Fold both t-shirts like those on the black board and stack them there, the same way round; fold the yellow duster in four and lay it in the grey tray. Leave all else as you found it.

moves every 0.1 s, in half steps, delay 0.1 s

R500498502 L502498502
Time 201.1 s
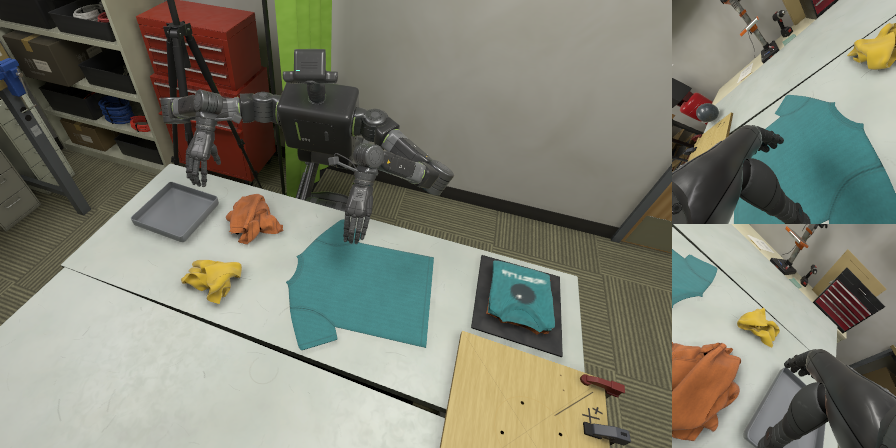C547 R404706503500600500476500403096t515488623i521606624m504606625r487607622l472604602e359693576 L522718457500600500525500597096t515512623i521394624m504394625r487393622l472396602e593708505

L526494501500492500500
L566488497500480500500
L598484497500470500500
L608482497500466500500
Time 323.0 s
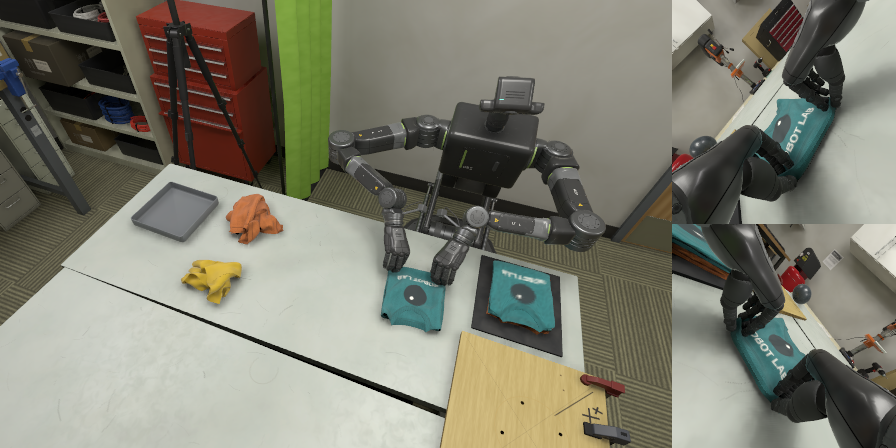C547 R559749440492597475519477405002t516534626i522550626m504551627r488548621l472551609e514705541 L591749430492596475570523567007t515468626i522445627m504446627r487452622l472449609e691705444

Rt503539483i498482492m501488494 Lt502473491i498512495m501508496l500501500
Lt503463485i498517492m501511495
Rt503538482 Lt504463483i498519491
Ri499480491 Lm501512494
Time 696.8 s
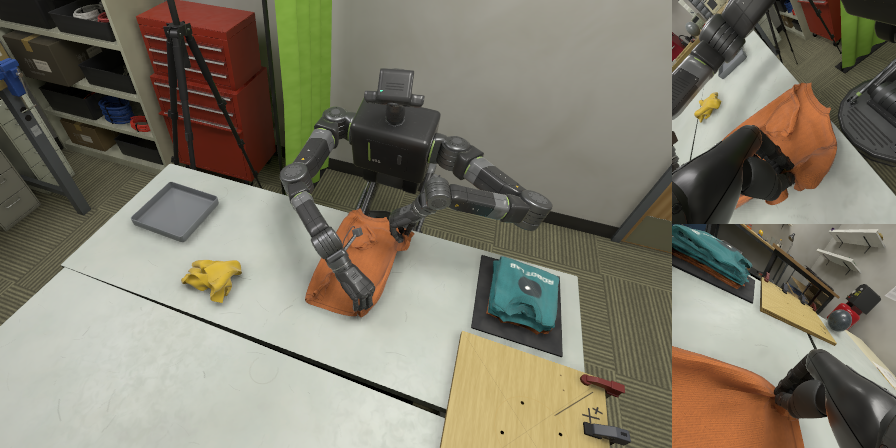C547 R532745405517598492569483430000t514543624i520551626m503551626r488547622l473549610e476707496 L564732462516598493594482470000t514463625i522450625m504451625r487453622l472451609e653697458

L500498502
hold
hold
hold
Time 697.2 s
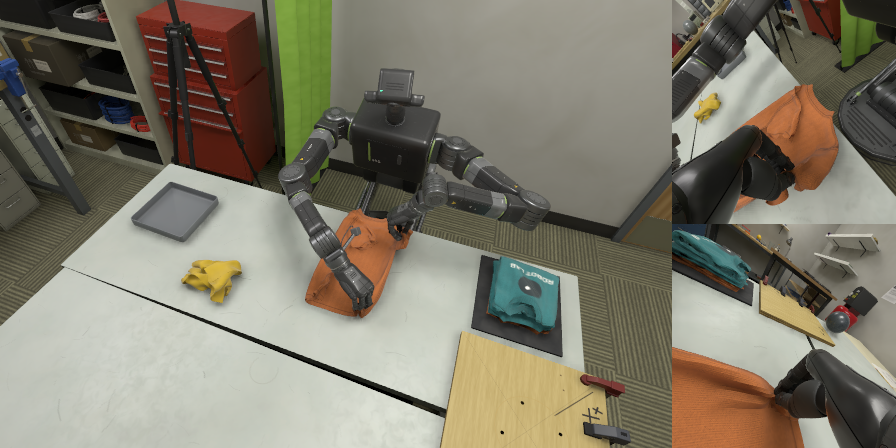C547 R532744406519598492569481430000t514543624i520551626m503551626r488547622l473549610e476708497 L563731463517598493594482470000t514463625i522450625m504451625r487453622l472451609e651697457

hold
L498500502
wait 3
R494496506496500492500e488506505 L484494509498500496500
R488494507493500484500 L469490515496500492500
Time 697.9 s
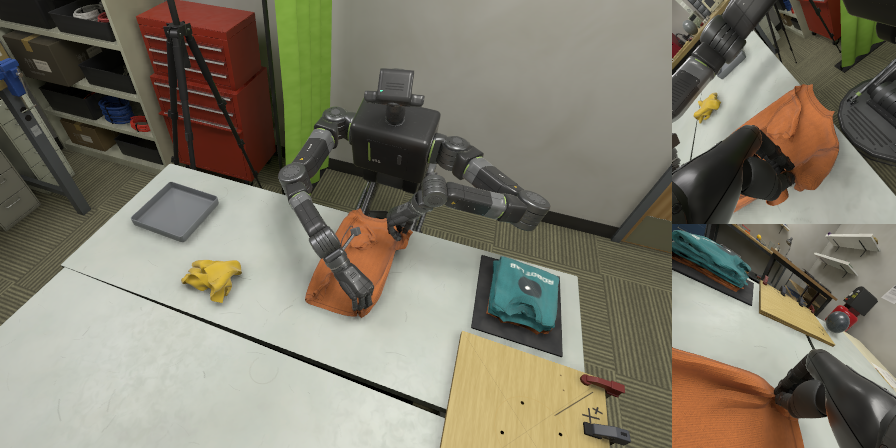C547 R532744406519598492569481430000t514543624i520551626m503551626r488547622l473549610e476708497 L563731462517598493593482470000t514463625i522450625m504451625r487453622l472451609e651697457

R482494509491500478500 L459488518496500490500
R484492509491500478500 L459490516496500490500
R488492509493500480500 L463490518496500490500
R488492507493500480500 L463492518494500490500
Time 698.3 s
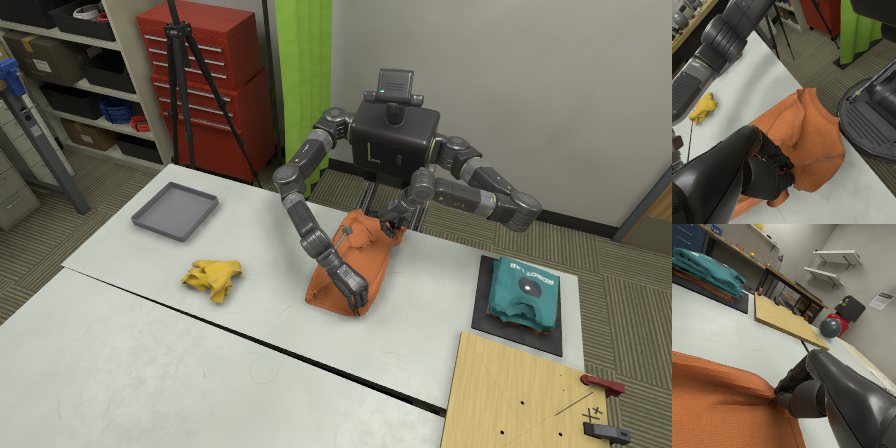C547 R529744406530594487566469431000t514543624i520551626m503551626r488547622l473549610e470712500 L557730465523597491592476470000t514463625i522451625m504451625r487453622l472451609e642694452

R488494507493500482500 L461500518494500492500
R486500509493500482500 L459510518494500492500
R486500509493500482500 L457516520496500492500
R484500509493500482500 L457518520496500490500e436488489
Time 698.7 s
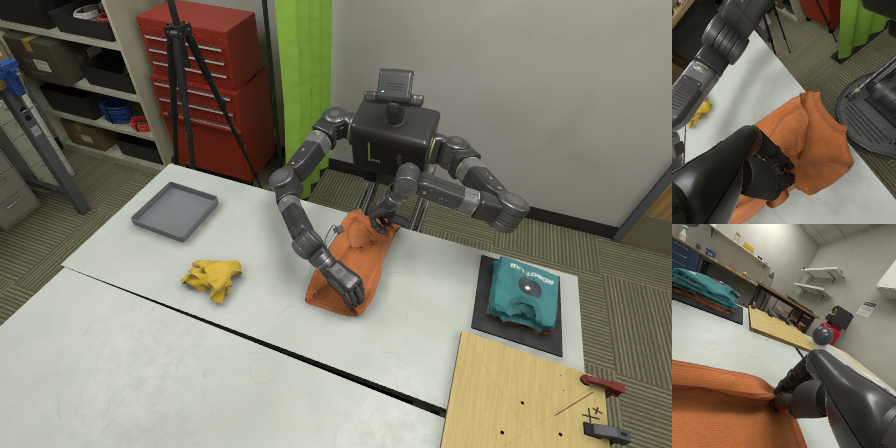C547 R528743407542589482561458433000t514543624i520551626m503551626r488547622l473549610e467718503 L549730468529595488590469471000t514463625i522451625m504451625r487453622l472451609e631691449

R486500509493500484500 L459518520496500490500
R484500509493500484500 L459516518494500492500
R486504507493500484500 L463522516496500492500
R486504507493500484500 L467528514496500492500
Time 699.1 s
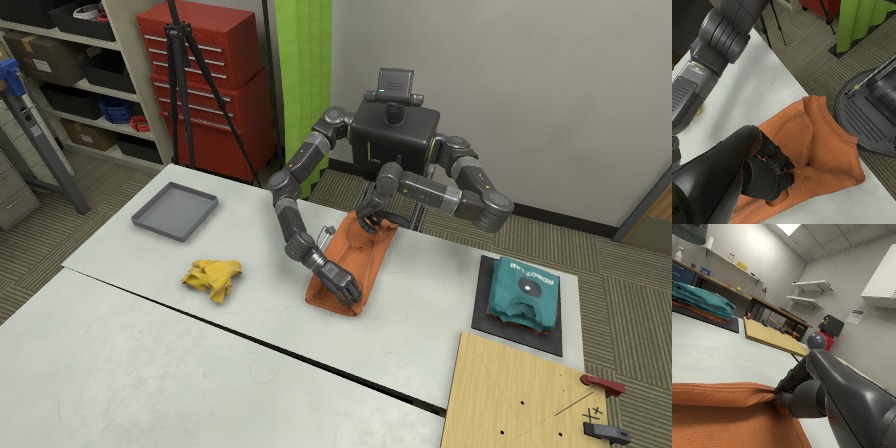C547 R525743409552583478556448436000t514543624i520551626m503551626r488547622l473549610e464725507 L541734472535592485588462472000t514463625i522451625m504451625r487453622l472451609e618689447

R488506507493500484500 L471532515496500492500
R488506507493500482500 L471532515496500494500
R488506507493500482500 L471530515496500494500
R488506507495500484500 L473530513496500494500
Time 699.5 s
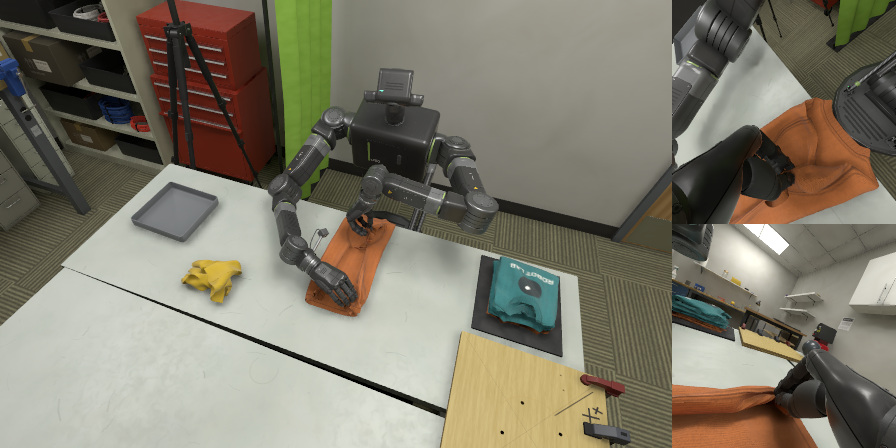C547 R522744410561575474550439438000t514543624i520551626m503551626r488547622l473549610e464732510 L535740474540590483586456473000t514463625i522451625m504451625r487453622l472451609e608691447

R492504506496500490500 L484518509
L494506506
L500498502
hold
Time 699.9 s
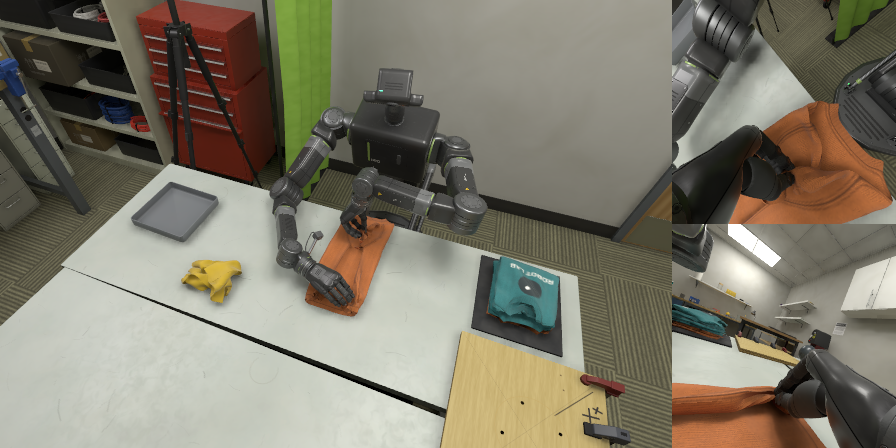C547 R520745410566569472544433440000t514543624i520551626m503551626r488547622l473549610e465736512 L532744476543588482585453474000t514463625i522451625m504451625r487453622l472451609e603692447

hold
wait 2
L504498500
hold
hold
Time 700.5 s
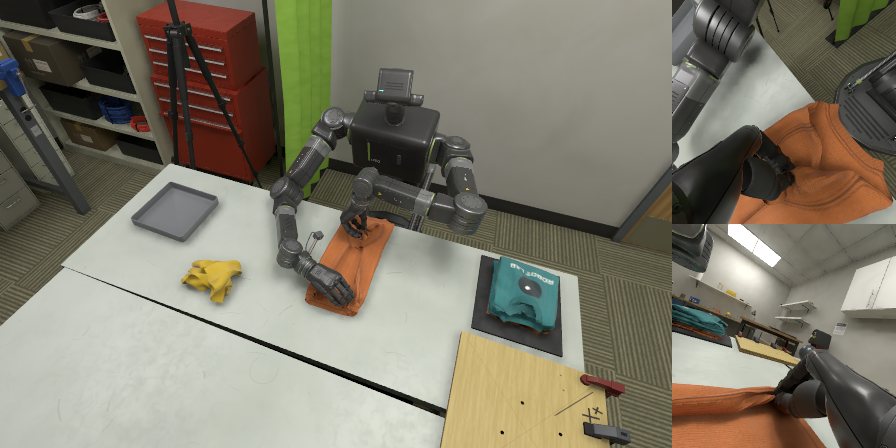C547 R521745410566569472545433440000t514543624i520551626m503551626r488547622l473549610e465736512 L532744476543589482585454474000t514463625i522451625m504451625r487453622l472451609e603692447

hold
L500498502500500498500
hold
hold
hold
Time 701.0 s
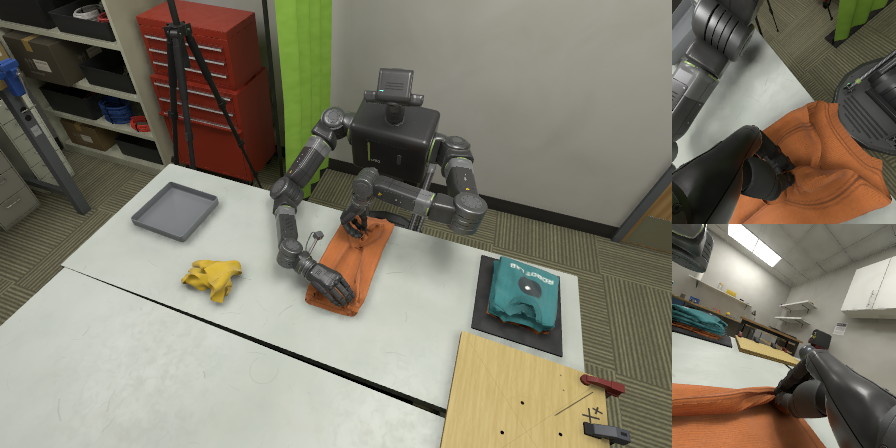C547 R521745410566569472545433440000t514543624i520551626m503551626r488547622l473549610e465736512 L532744476543588482584453473000t514463625i522451625m504451625r487453622l472451609e603692447

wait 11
R500496502500500502500m501490495 L502498502500500502500t504468485
R500496502502500504500t504519491i500490496m501497497r499506500l498505500 L502496502500500504500t503478491i498510496m500502498r500494501l499494501
R500494502502500506500t502495499i501507500m501511500r499515501l498516501 L502496502502500504500t501499498i499491501m500489500r499484501l498484501
R500494502502500506500t501484501i500519500m501518500r499523500l500519500e492484496 L500496502502500504500t501513499i500481500m500484500r499477500l500477500
R498494502502500506500t501477501i499519500m500515500r500518500l501515500 L500498502502500504500t501518500i500481500m501480500r500481500l501483500
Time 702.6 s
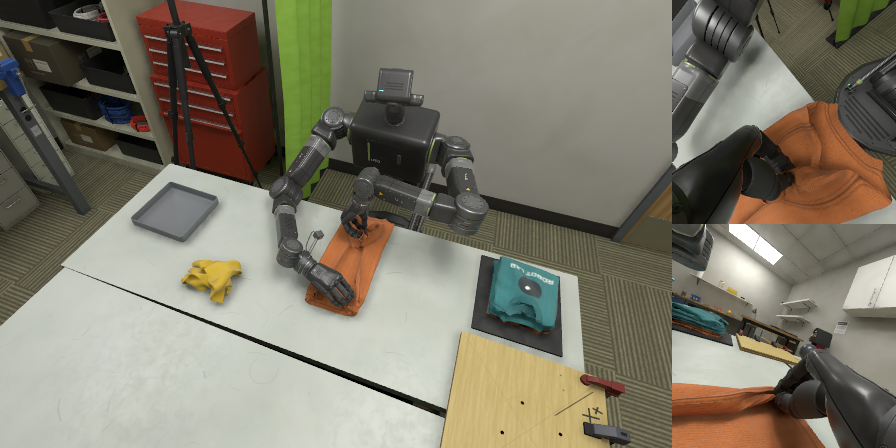C547 R521745410565571473546435440000t514544624i522553626m504554625r487553622l471555610e465735512 L532744476542589482585455473000t514461624i521448626m504447625r487447622l471445610e604692447

R498496502502500506500i500515500m500511500r501510499l501507499 L500498502502500504500i500484499r501490499l501492499
R500494502502500506500t500491500r501504499l501506499 L500496502502500504500t500507500i500493499m500493500r501496500l501496499
R500494502502500506500t500498500i500501500 L500496502502500504500t500501500m500499500
R500496502504500506500r500501500
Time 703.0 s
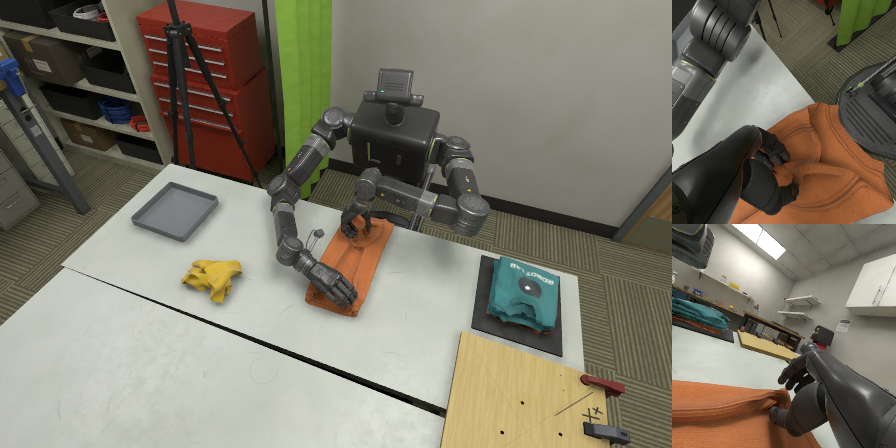C547 R520744410562574474549438439034t515522625i521572626m504571625r487571622l472570609e463732511 L532744476539590484586457473035t515478624i521428625m504428625r487429622l472428609e605693447

R500496502504500508500 L502496502502500504500i500501500
R504494500507500518500 L504496500505500512500
R506492498511500529500 L506496500507500520500
R508492498514500537500 L508498500509500526500
